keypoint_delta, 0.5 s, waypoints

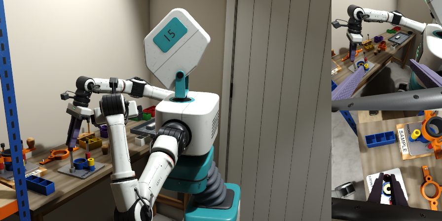R -398 536 1325, -25 94 -21, -64 0 77, 18. L -161 367 1124, -6 46 89, 97 -16 16, 128. Base. Camera 1515, 0 28 96, 100 0 0

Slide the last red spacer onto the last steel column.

R500559500488501514512501485 L500500500 B500500500
